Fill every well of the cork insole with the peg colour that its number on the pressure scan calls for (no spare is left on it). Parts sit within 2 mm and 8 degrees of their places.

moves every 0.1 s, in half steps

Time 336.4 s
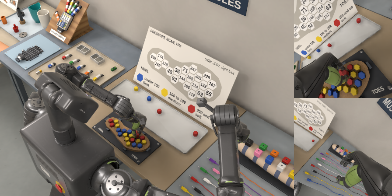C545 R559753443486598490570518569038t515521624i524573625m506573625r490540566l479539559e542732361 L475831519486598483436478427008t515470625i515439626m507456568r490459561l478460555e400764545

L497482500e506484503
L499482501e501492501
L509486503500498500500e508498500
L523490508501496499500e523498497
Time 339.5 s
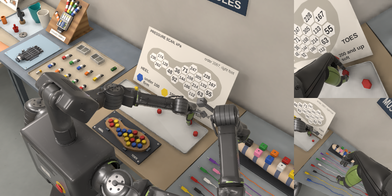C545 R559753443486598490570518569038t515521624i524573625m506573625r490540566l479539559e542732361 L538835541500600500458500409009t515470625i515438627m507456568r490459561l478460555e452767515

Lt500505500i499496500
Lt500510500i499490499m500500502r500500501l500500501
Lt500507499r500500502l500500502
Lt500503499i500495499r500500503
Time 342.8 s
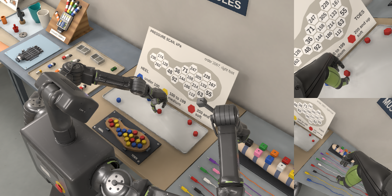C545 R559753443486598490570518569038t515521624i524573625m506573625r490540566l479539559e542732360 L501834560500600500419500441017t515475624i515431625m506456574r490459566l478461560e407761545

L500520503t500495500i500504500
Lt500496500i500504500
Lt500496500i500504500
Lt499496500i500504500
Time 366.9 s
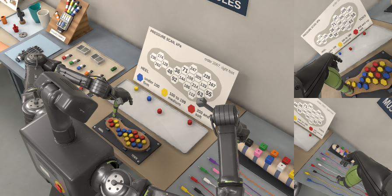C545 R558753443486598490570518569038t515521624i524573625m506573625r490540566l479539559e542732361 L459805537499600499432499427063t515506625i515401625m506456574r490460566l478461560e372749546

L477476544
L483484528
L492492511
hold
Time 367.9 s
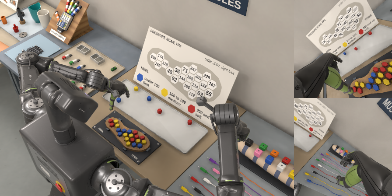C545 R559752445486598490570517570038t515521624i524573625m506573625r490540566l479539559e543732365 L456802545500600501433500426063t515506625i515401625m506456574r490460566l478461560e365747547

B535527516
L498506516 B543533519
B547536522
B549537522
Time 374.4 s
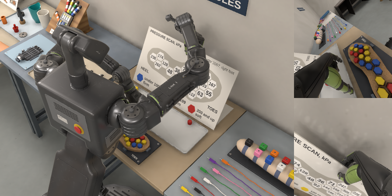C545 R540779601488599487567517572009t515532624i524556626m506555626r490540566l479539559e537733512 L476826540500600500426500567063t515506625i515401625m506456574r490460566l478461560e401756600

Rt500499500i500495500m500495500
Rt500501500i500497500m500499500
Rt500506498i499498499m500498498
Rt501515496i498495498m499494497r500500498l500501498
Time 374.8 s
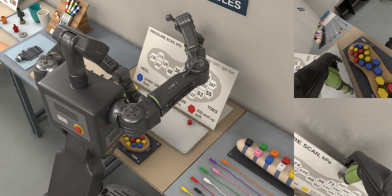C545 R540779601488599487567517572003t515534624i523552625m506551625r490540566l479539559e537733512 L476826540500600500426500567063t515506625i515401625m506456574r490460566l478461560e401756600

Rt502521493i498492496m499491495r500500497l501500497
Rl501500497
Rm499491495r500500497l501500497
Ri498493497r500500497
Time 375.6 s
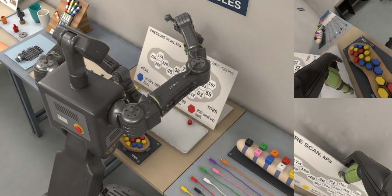C545 R538778600488599487567517572000t515537624i523551624m504551625r491540559l479539553e538732511 L476826540500600500426500567063t515506625i515401625m506456574r490460566l478461560e401756600

R474480472
R469480466
R467478463r500501499l500501499
R468478464
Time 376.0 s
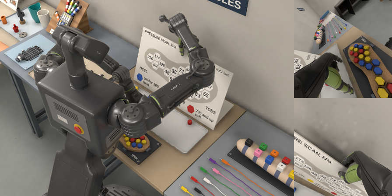C545 R532774593488599488567517572000t515536624i523551624m506550625r490541557l478541552e541730507 L476826540500600500426500567063t515506625i515401625m506456574r490460566l478461560e401756600

R470478467
R475474474498498501500t501517494m499491495r500502499l500501499
R483466480
R488458487500498500500
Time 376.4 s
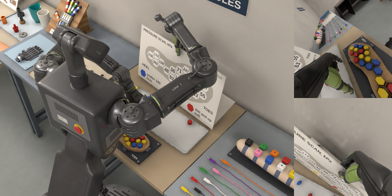C545 R527768588488598487566517573000t516536624i523551624m506549624r490543556l478542551e543727503 L476826540500600500426500567063t515506625i515401625m506456574r490460566l478461560e401756600

R490454490500498500500
R489452488500496500500
R488458487
R492468489
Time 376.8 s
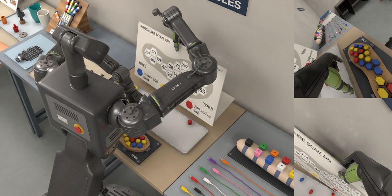C545 R525760586489599487565517574000t516536624i523551624m507549624r490543556l478542551e542723502 L476826540500600500426500567063t515506625i515401625m506456574r490460566l478461560e401756600

R494476492498498501500
hold
R496492498500500500500
hold
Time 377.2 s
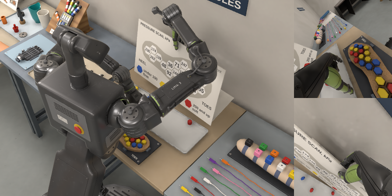C545 R525758585488598487564518574000t516536624i523551624m506549624r490543556l478542551e542722502 L476826540500600500426500567063t515506625i515401625m506456574r490460566l478461560e401756600

R499496498
hold
hold
hold
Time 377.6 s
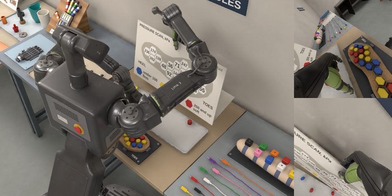C545 R525758585488598487564518574000t516536624i523551624m506549624r490543556l478542551e542722502 L476826540500600500426500567063t515506625i515401625m506456574r490460566l478461560e401756600

R499496498
hold
hold
R499490496t500518493m499493496
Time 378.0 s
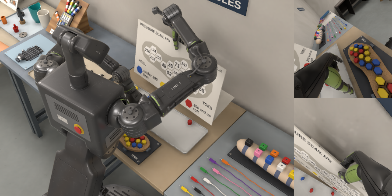C545 R525758585488598487565518574000t516536624i523551624m507549624r490543556l478542551e542722502 L476826540500600500426500567063t515506625i515401625m506456574r490460566l478461560e401756600

R503484490
R506474485
R508468484
R510462480500498500500
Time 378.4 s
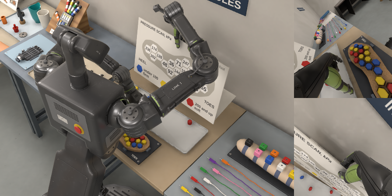C545 R527753583488598487564518574000t515536624i523551624m507550624r490543556l478542551e543720500 L476826540500600500426500567063t515506625i515401625m506456574r490460566l478461560e401756600

R515456476
R518450471
R522448463 L499500498
R530454450500498500500 L499510498
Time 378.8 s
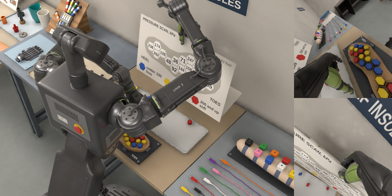C545 R531744576488598487564517575000t515536624i523551624m507550624r490543556l478542551e544716495 L476826540500600500426500567063t515506625i515401625m506456574r490460566l478461560e401756600

R539460438 L500520497
R546468428500498500500 L502530496
R551474421500496500500 L500536497
R553484417 L498532497
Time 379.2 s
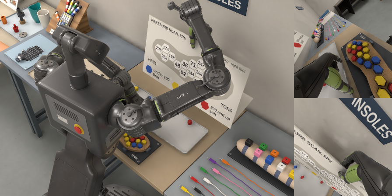C545 R542738560489599487562517577000t515536624i523551624m507550624r490543556l478542551e550716481 L476834540500600500426499567063t515506625i515401625m506456574r490460566l478461560e402760599

R553490417 L499526498499500498500
R553492417498498501500t499518494i499494498 L497518500
R552494420 L498512501500500500500
R552496420500498500500 L501506504
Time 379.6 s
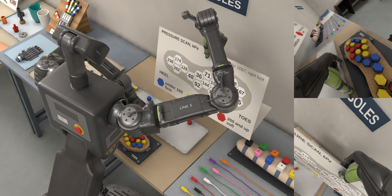C545 R555738542488598487561517577000t515537624i523552625m507550625r490543556l478542551e555721464 L477838540500600500426500567063t515506625i515401625m506456574r490460566l478461560e402763599

R552496420500496500500 L506500508
R546494425 L514498515e513488500
R541494431 L518498521
R539496438 L527498532
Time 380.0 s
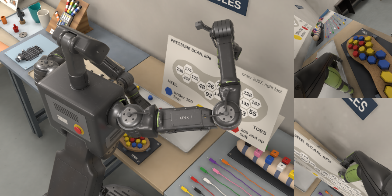C545 R566738526488599487560517578000t515537624i523551625m507550625r490543556l478542551e555725449 L480838544500600500426500567063t517506625i516401625m506456574r490460566l478461560e404761599

R536496445498498501500 L536498541
R531494454 L545498549t497499499i499500500
R525494461 L549498555i498500500
R520496467 L552498559t495500499i498500500
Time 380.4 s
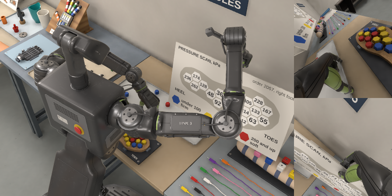C545 R572738517488598487559518579000t515537624i523551625m507550625r490543556l478542551e554728442 L489838553500600500426500567062t517505624i515400625m506456574r490460566l478461560e408761598

R515496471499498498500 L551498557
R512494479 L552498556e535512486
R506494485 L552498556t495500500e538510484
R501494492 L553498557e543514480
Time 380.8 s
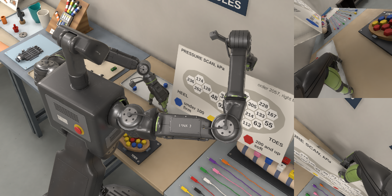C545 R576738512489598486558518579000t515537624i523551625m507550625r490543556l478542551e554729439 L502838567499600499426500567063t516506624i514401625m506456574r490460566l478461560e415764595

L551498557i501500500e543512477
L545498549i501500500
L537498542
L529498531
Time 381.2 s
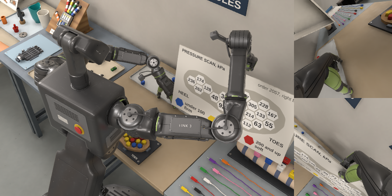C545 R576738512489598486558518579000t515537624i523551625m507550625r490543556l478542551e554729438 L511838577499600499426500567063t514506624i516401626m506456574r490460566l478461560e424767590

L521498524
L512498516t498499500
L507498510i499500500
L502498506
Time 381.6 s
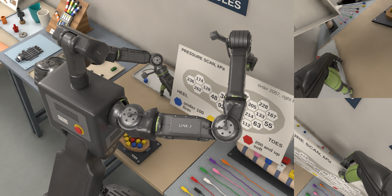C545 R576738512489598486558518579000t515537624i523551625m507550625r490543556l478542551e554729438 L515838580500600500426500567063t514506624i515400626m506456574r490460566l478461560e428768587

L500496503
L495486496t499499500
R497496500502500499500 L494472495
L492450496t501500500
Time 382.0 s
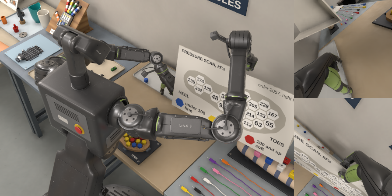C545 R576738512489598486558518579000t515537624i523551625m507550625r490543556l478542551e554729438 L514835580500600500426500567062t513505624i515401626m506456574r490460566l478461560e427766588

L493436498t502501500
R494494499 L495454496e500472510
hold
hold
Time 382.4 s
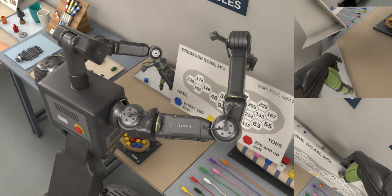C545 R576738512489599487558517579000t515537624i523551625m507550625r490543556l478542551e554729438 L514826580500600500426500567063t514506624i515401626m506456574r490460566l478461560e425761591

hold
hold
hold
R494492499
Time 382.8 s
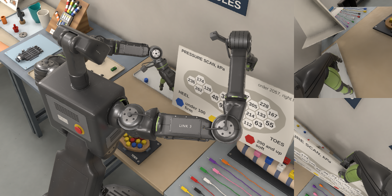C545 R576738512489598487558517579000t515537624i523551625m507550625r490543556l478542551e554729438 L514827580500600500426500567063t515506624i515401626m506456574r490460566l478461560e425761591

R493492500 L494496499
hold
hold
hold
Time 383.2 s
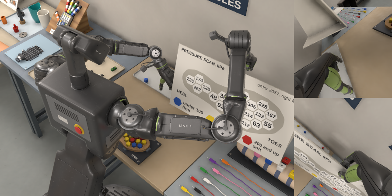C545 R576737512489598487558517579000t515537624i523551625m507550625r490543556l478542551e554729438 L514826580500600500426500567063t515506624i515401626m506456574r490460566l478461560e425761591

L489488506
R494494499 L481478514
R489494496 L469464526500498500500
R483494490 L459450536500496500500
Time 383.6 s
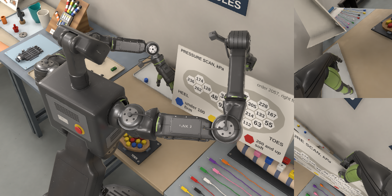C545 R575738511489598487558517579000t515537624i523551625m507550625r490543556l478542551e554729438 L509821584500600500425500567063t515506624i515401626m506456574r490460566l478461560e421759594

R475494484 L447438545500496500500
R467494480 L437430550500496500500e441458527
R461496475 L433426551500496500500
R455496471 L432430549500496500500
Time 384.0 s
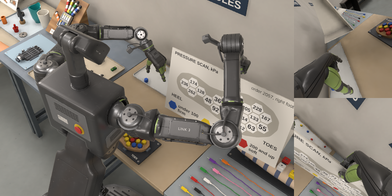C545 R568738507489599487559517579000t515537624i523551625m507550625r490543556l478542551e552731433 L496806595500600500423500564063t515506624i515401626m506456574r490460566l478461560e408750600

R449496466500502503500 L428432547498496501500
R442496466 L425432547498496501500
R428496474 L424434542500496500500e436464508
R416496486e494494489 L421434542500496500500
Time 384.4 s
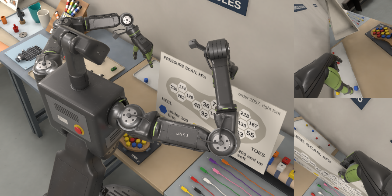C545 R554738501488598487559517579000t515537624i523551625m507550625r490543556l478542551e550733428 L480792604501600500421500562063t515506624i515401626m506456574r490460566l478461560e393743603

R409494506499502498500e502480509 L420434543500496500500
R406494528e511472534 L423434544500496500500
R408496547e517468552 L421436542500496503500
R413496558e516460568 L423434541498496501500
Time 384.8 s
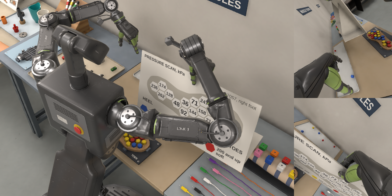C545 R534737508489599487560517578000t515537624i523551625m507550625r490543556l478542551e552727434 L463777614500600500419500559063t515506624i515401626m506456574r490460566l478461560e379737602

R420498563501502502500e512456579 L422432536500496500500
R422500566e508458587 L420430530500494500500
R423504568e502456592 L419428519
R423510568500502500500 L422428509500496503500
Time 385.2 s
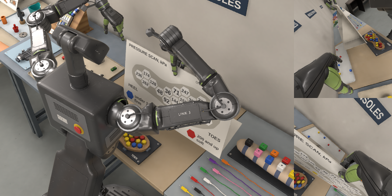C545 R518739523488599487560517578000t515537624i523551625m507550625r490543556l478542551e554717452 L446762620501600500417501556063t515506624i515401626m506456574r490460566l478461560e367732599

R425518564 L432432499501496502500
R429528562 L443444491
R438532557t500518492 L459458489500498500500
R446536548501502502500e482490572 L474472492498498501500
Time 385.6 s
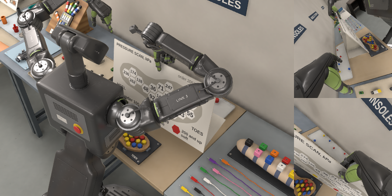C545 R502746537488598487561517577000t515537624i523551625m507550625r490543556l478542551e551712473 L435752619501600500416500554063t515506624i515401626m506456574r490460566l478461560e359729596

R455540539e483494560 L488484494
R461538535
R466534528
R471530525
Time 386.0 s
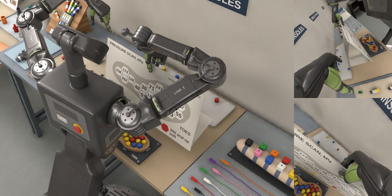C545 R495754544488598487561517577000t515537624i523551625m507550625r490543556l478542551e547711485 L434751618500600500416500554063t515506624i515401626m506456574r490460566l478461560e358729595

R474524519
R481518514
R487512510
R490508507t500517493m499491495
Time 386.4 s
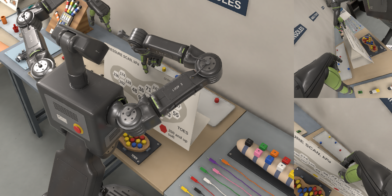C545 R490759548488598488561517577000t515537624i523551625m507550625r490543556l478542551e545713492 L434751618500600500416500554063t515506624i515401626m506456574r490460566l478461560e358729595

hold
hold
hold
R499496496
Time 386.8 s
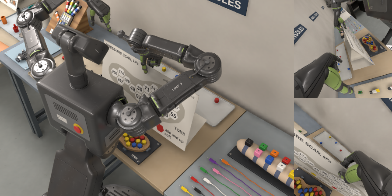C545 R489760549488598488561517577000t515537624i523551625m508550625r490543556l478542551e544713493 L434751618500600500416500554063t515506624i515401626m506456574r490460566l478461560e358729595

hold
R500496497500502500500 L502498496
L504498495
hold
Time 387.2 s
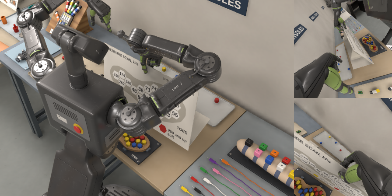C545 R489760549488598488562517576000t515537624i523551625m508550625r490543556l478542551e544713493 L434751618500600500416500554063t515506624i515401626m506456574r490460566l478461560e358729596

hold
hold
R500518493502500503500
R500540490504502505500
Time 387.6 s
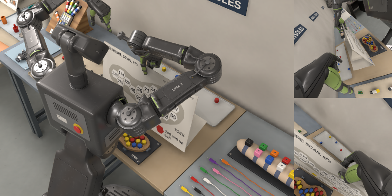C545 R489763549486598489562517577000t515537624i523551625m508550625r490543556l478542551e545714493 L434751618500600500416500554063t515506624i515401626m506456574r490460566l478461560e359729596

R501544492t501517494m497490495
R502534496
R500524497
R500516497m500492495
